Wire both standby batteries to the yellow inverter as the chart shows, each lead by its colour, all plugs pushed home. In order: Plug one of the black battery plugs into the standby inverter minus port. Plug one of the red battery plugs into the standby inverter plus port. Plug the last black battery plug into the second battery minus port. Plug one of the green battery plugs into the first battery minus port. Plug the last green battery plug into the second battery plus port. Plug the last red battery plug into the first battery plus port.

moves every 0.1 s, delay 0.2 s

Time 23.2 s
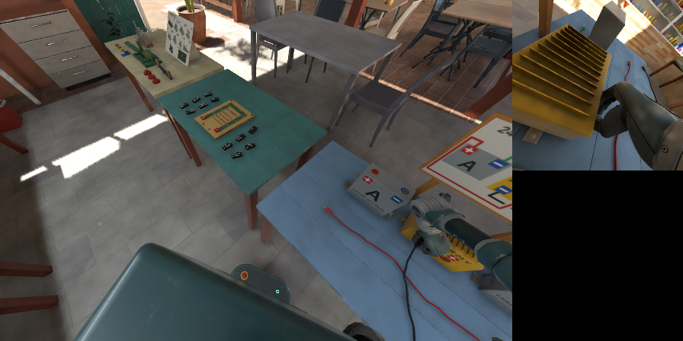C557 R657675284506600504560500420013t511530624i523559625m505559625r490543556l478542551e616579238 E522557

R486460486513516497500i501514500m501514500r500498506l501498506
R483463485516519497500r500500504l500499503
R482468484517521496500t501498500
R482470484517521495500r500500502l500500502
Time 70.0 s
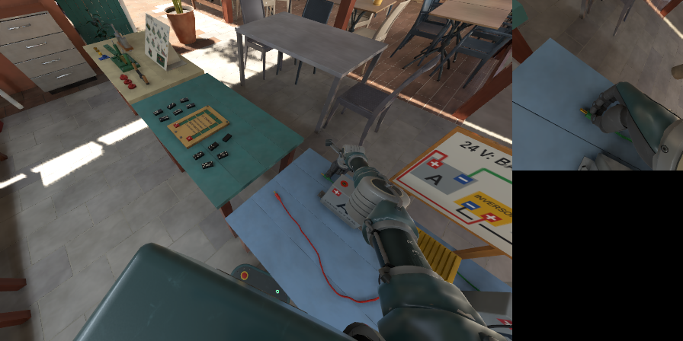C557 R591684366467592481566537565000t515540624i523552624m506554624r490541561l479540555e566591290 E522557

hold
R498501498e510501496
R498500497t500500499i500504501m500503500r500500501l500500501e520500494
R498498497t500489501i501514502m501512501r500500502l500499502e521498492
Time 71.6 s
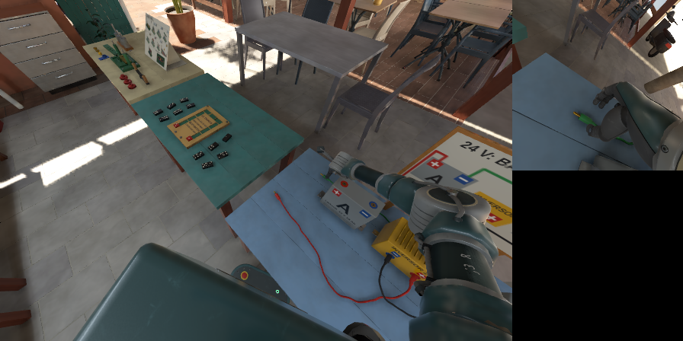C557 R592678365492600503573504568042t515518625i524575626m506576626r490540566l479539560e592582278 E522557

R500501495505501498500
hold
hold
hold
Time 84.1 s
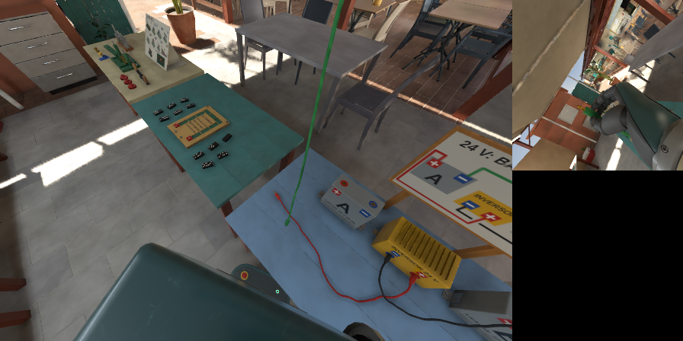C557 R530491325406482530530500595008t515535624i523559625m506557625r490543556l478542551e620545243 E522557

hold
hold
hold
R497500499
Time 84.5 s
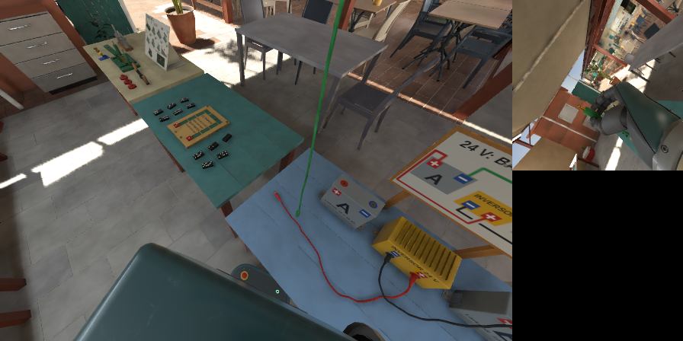C557 R530491325406483529530500595008t515535624i523559625m506557625r490543556l478542551e620545243 E522557

R496501499
hold
R497500499
hold
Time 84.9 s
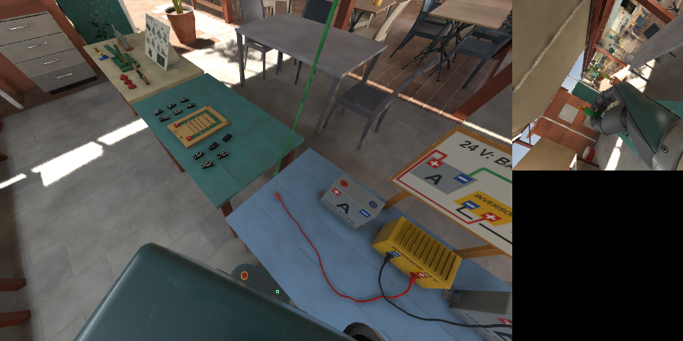C557 R530492325406483529530500596008t515535624i523559625m506557625r490543556l478542551e620545243 E522557

Rt503522491i498488495
B499499500
B494496500
B485490500
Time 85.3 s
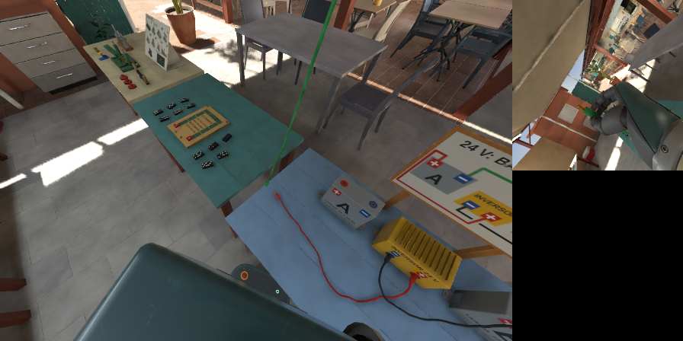C557 R530492325406483529530500596008t515535624i523559625m506557625r490543556l478542551e620545243 E522557

B474483500
B464476499
B456471499
B451467499
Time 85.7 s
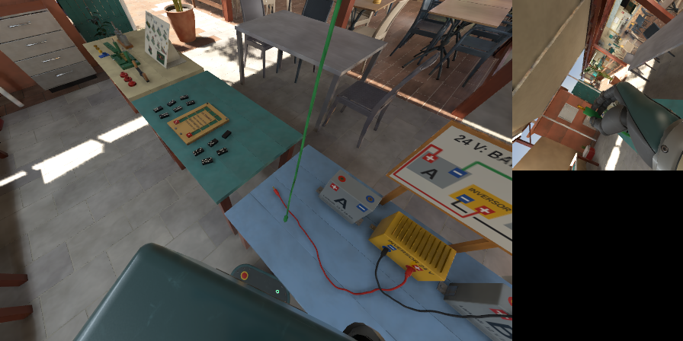C557 R530492324406483529530500596008t515535624i523559625m506557625r490543556l478542551e620545242 E522557

B447465499
B445463499
B445463499
B447465499
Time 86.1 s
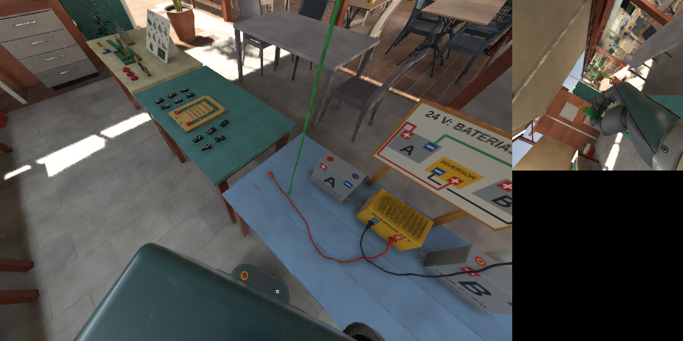C557 R530492324406483529530500596008t515535624i523559625m506557625r490543556l478542551e619545246 E522557

B451468499
B457471500
B465476500
B474482500
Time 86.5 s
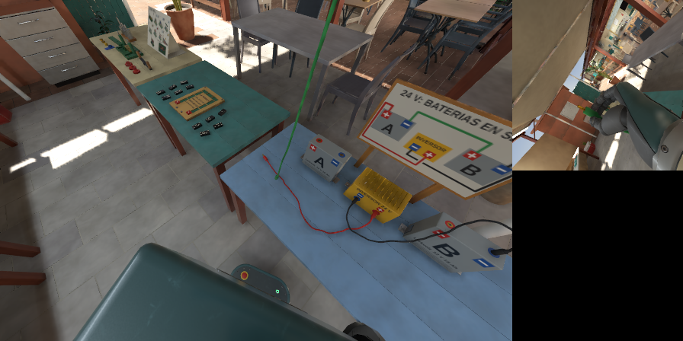C556 R530492325406483529530500595008t515535624i523559625m506557625r490543556l478542551e619545247 E522557

B484489499
hold
hold
hold
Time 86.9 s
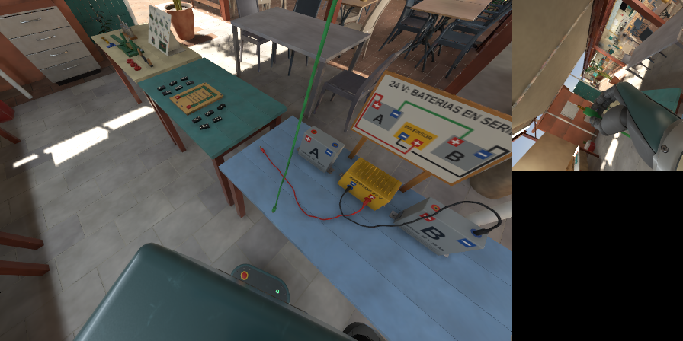C556 R529492325406483529530500595008t515535624i523559625m506557625r490543556l478542551e619545245 E522557

hold
hold
hold
hold
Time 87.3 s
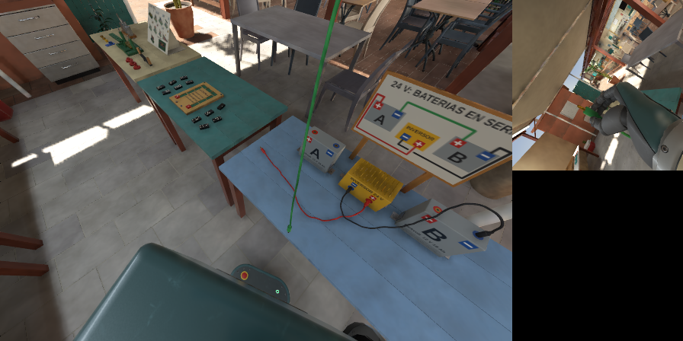C557 R530492325406483529530500596008t515535624i523559625m506557625r490543556l478542551e620545243 E522557

hold
hold
hold
hold
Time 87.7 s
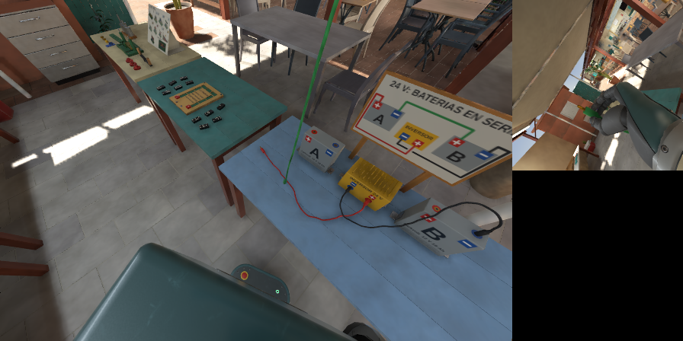C557 R530492325406483529530500595008t515535624i523559625m506557625r490543556l478542551e620545243 E522557

hold
hold
hold
Rt502521492m500488494
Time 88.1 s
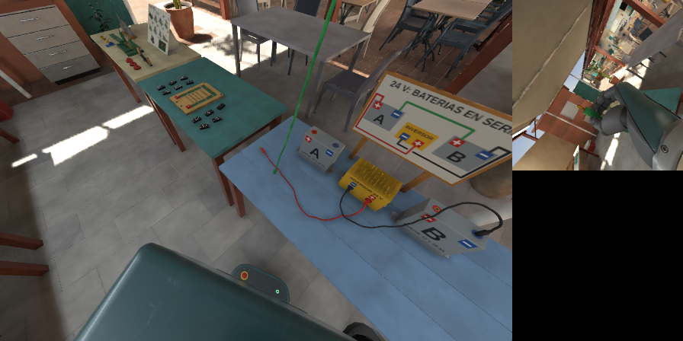C557 R530492325406483529530500595008t515535624i523559625m506557625r490543556l478542551e620545243 E522557

hold
hold
hold
hold
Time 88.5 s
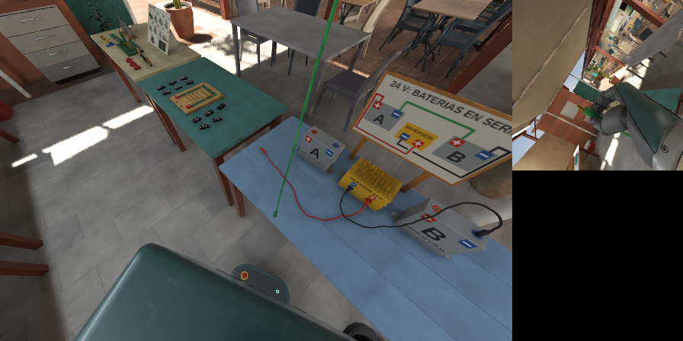C557 R530492325406483529530500595008t515535624i523559625m507557625r490543556l478542551e620545243 E522557

hold
hold
hold
hold
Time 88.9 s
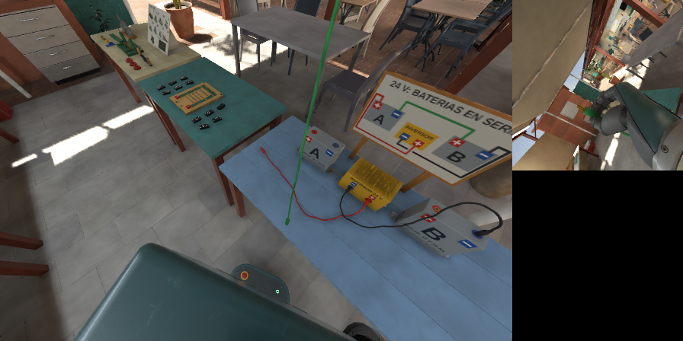C557 R530492325406483529530500595008t515534624i523559625m507557625r490543556l478542551e620545243 E522557

hold
hold
hold
hold
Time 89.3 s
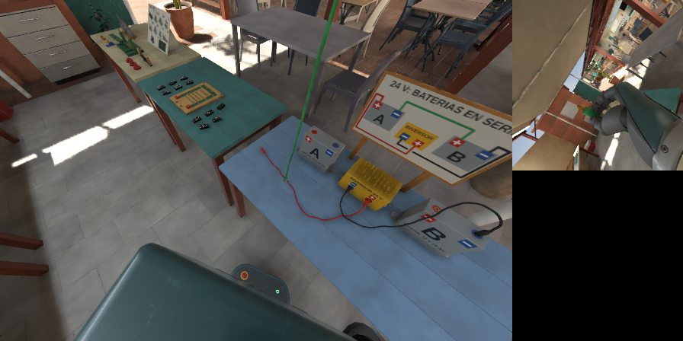C557 R530492325406483529530500595008t515534624i523559625m507557625r490543556l478542551e620545243 E522557

hold
hold
hold
hold
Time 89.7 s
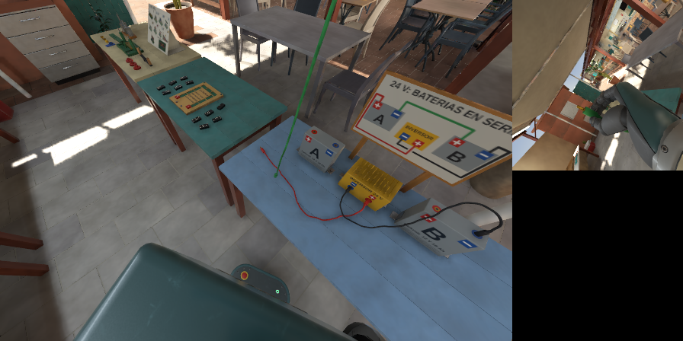C557 R530492325406483529530500595008t515534624i523559625m507557625r490543556l478542551e620545243 E522557

hold
hold
R501500497
R505500494
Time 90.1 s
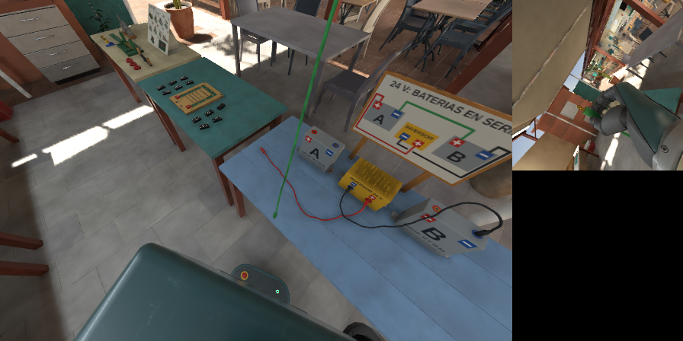C557 R530492325406483529530500596008t515534624i523559625m507557625r490543556l478542551e620545243 E522557

R509499491
R513499488499500501500
R517499485498501501500
R520500483498502502500
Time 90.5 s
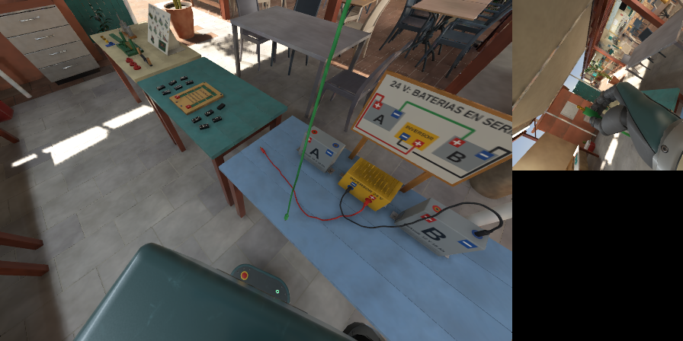C557 R533492322406483529530500595008t515534624i523559625m507557625r490543556l478542551e621545239 E522557

R524500480497502503500
R528500477494502504500
R532500473492504505500
R535500471490505507500
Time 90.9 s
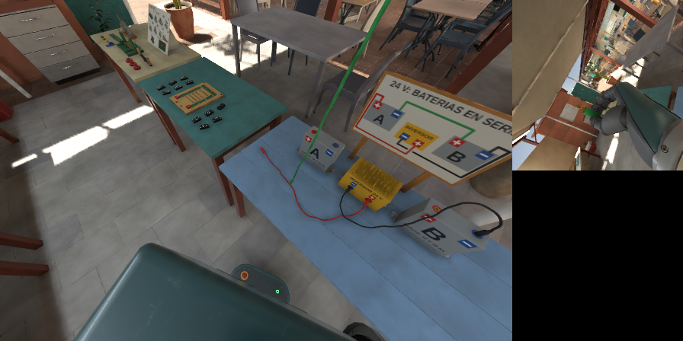C557 R544492315408480533532506594008t515534624i523559625m507557625r490543556l478542551e623546226 E522557

R540500468488507509500
R543499466485508511500
R546499462483509513500i499489496
R549499460481510515500
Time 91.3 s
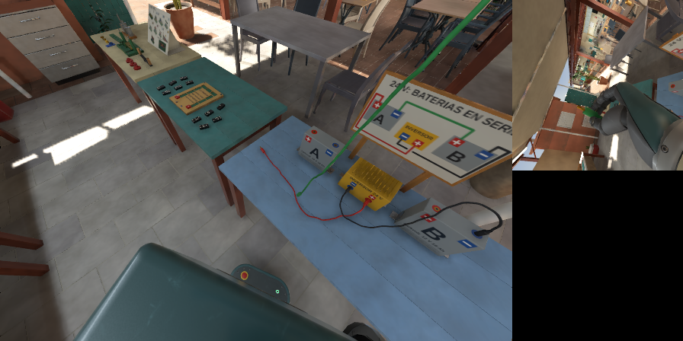C557 R561492303414476544539525589008t515534624i523559625m507557625r490543556l478542551e621548204 E522557

R550499459480511515500e480502455
R550499460480510515500
R548499463481509514500
R546499466483509512500
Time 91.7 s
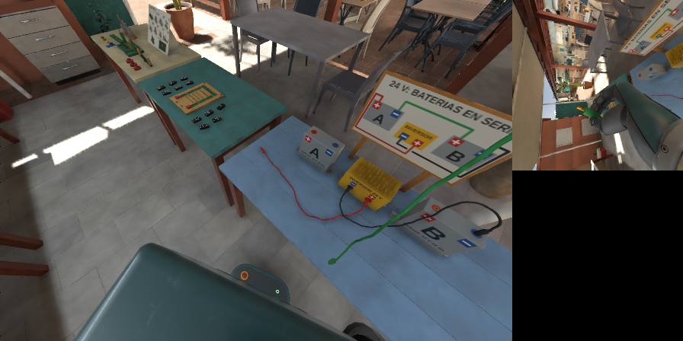C556 R583492287428474564542556571008t515534624i524558625m507557625r490543556l478542551e613548181 E522557

R542499469486508510500
R539499472488506509500
R535499475491505507500t503522491i498490496
R531499479493504505500e501501501
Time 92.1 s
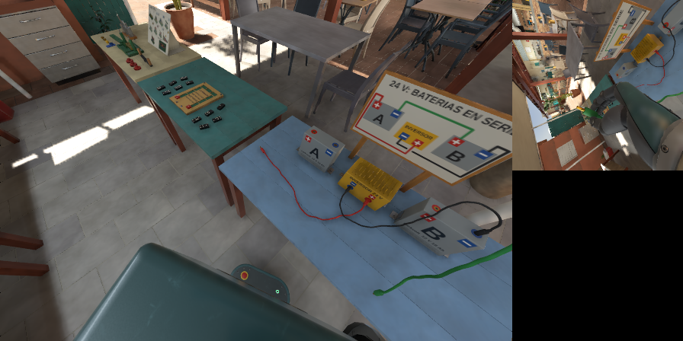C556 R603492273440479577538577551008t515534624i524558625m507557625r490543556l478542551e609548174 E522557

R527499482495502503500e502502503
R523499484497501502500e502500503
R519500487498501502500
R515499489499501501500
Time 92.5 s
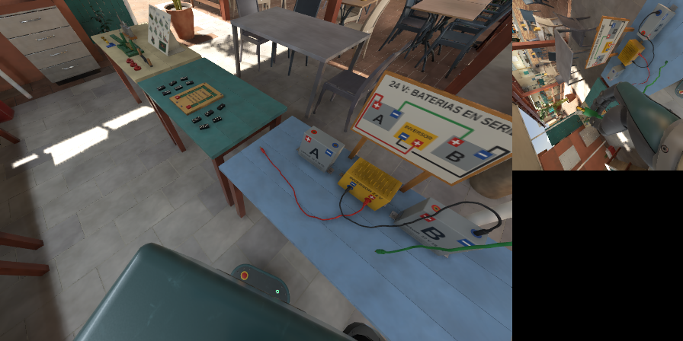C556 R617492263445482582534584542008t515534624i524558625m507557625r490543556l478542551e609547174 E522557

R511499492
R507499495
R503499498
hold
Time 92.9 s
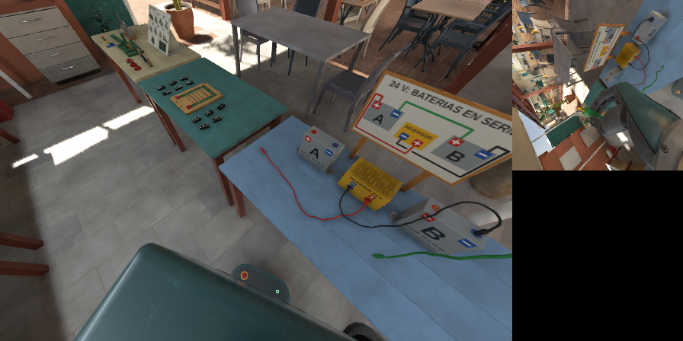C556 R623492259446482582534585540008t515534624i524558625m507557625r490543556l478542551e609547174 E522557

Rt504522492m498487493
hold
R498500500
hold
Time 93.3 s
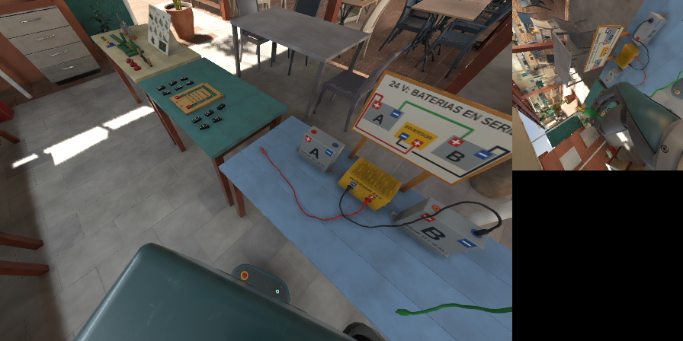C556 R624492258446482582534585540008t515534624i524558625m507557625r490543556l478542551e609547175 E522557

hold
Rm499489494
hold
hold
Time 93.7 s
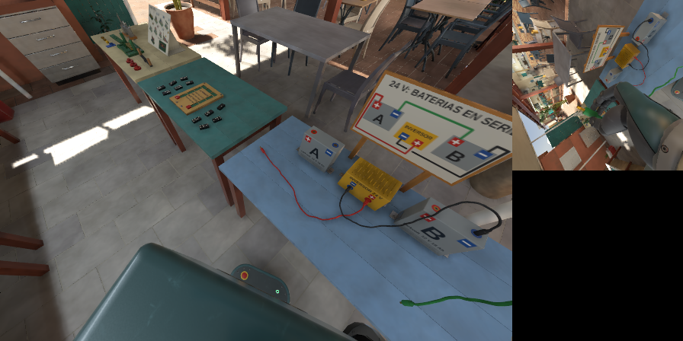C556 R624492258446482582534585540008t515534624i524558625m506556625r490543556l478542551e609547174 E522557

hold
hold
hold
hold
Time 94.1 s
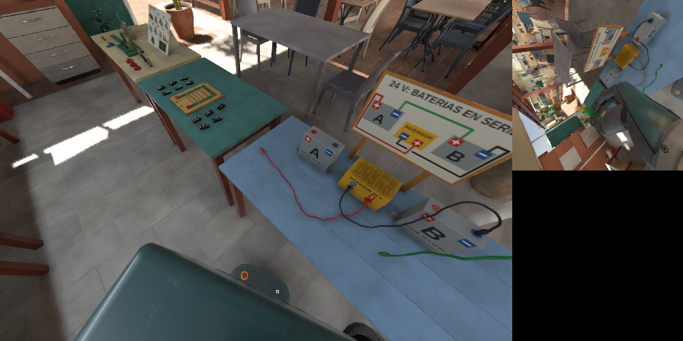C556 R624492258446482582534585540008t515534624i524558625m506556625r490543556l478542551e609547174 E522557

hold
hold
hold
hold
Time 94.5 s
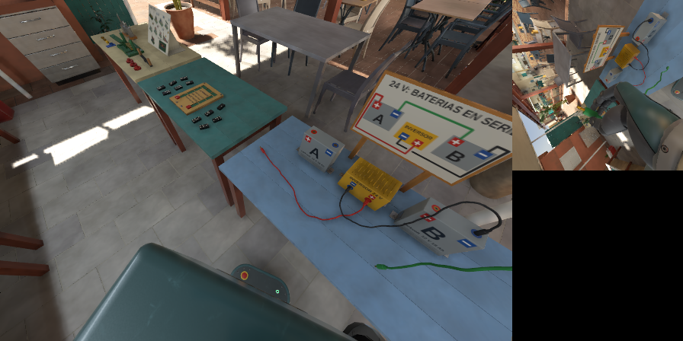C556 R624492258446482582534585540008t515534624i524558625m506556625r490543556l478542551e609547174 E522557

hold
hold
hold
hold
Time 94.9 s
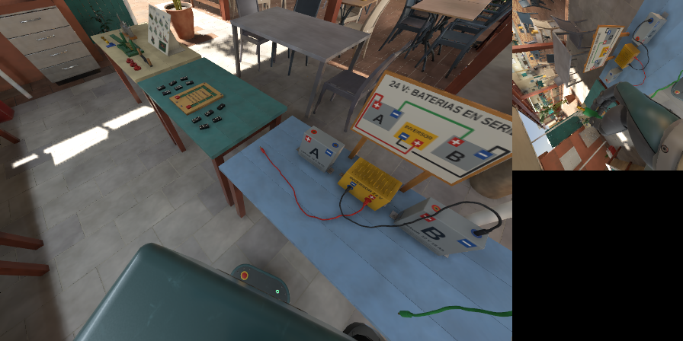C556 R624492258446482582534585540008t515534624i524558625m506556625r490543556l478542551e609547174 E522557

hold
hold
hold
hold
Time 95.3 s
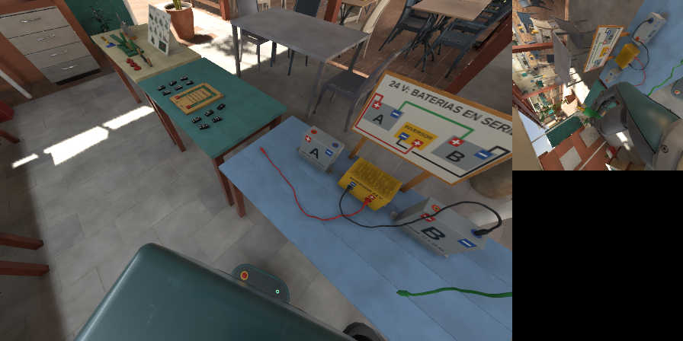C556 R624492258446482582534585540008t515534624i524558625m506556625r490543556l478542551e609547174 E522557

hold
hold
hold
hold
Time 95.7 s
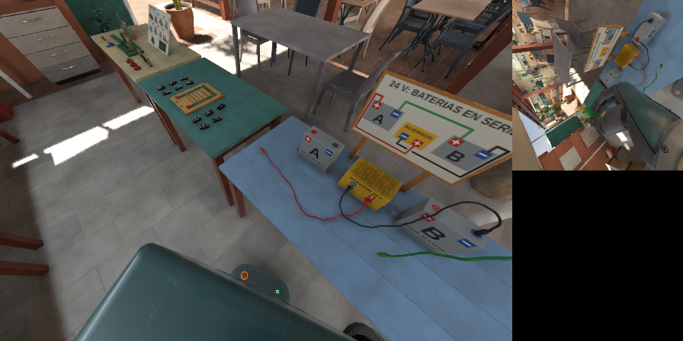C556 R624492258446482582534585540008t515534624i524558625m506556625r490543556l478542551e609547174 E522557

hold
hold
Rt504523491m500490495
hold
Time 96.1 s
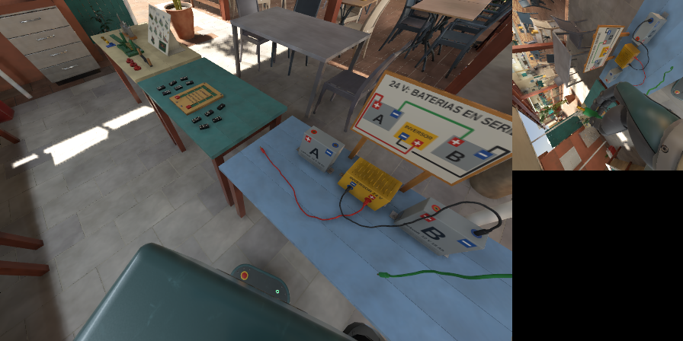C556 R624492258446482582534585540008t515534624i524558625m506556625r490543556l478542551e609547174 E522557

hold
hold
hold
hold
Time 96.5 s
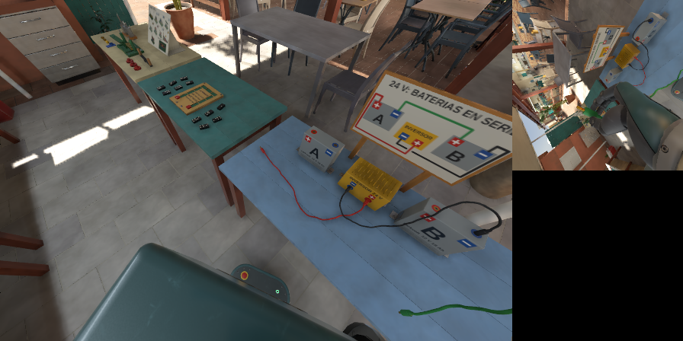C556 R624492258446482582534585540008t515534624i524558625m507557625r490543556l478542551e609547174 E522557

hold
hold
hold
hold
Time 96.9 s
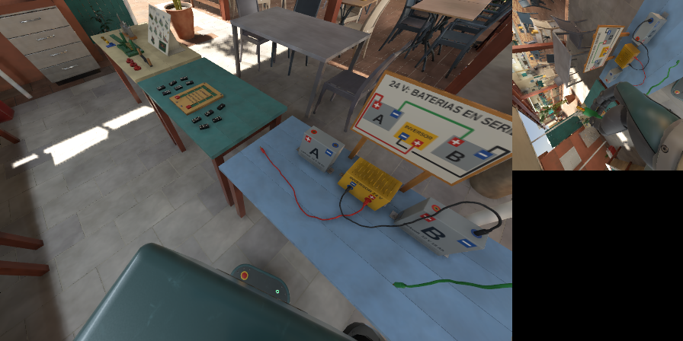C556 R624492258446482582534585540008t515534624i524558625m507557625r490543556l478542551e609547174 E522557

hold
hold
hold
hold
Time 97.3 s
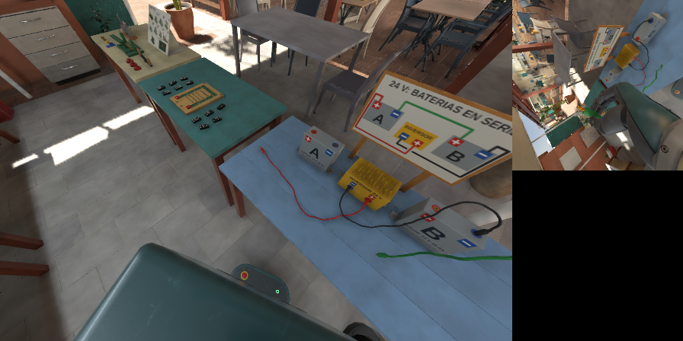C556 R624492258446482582534585540008t515534624i524558625m507557625r490543556l478542551e609547174 E522557

hold
hold
hold
hold
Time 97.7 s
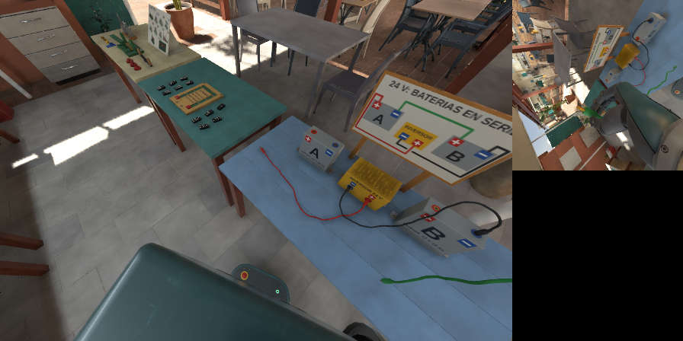C556 R624492258446482582534585540008t515534624i524558625m507557625r490543556l478542551e609547174 E522557

hold
Rt505523491m498489495
R498500501
R497505508
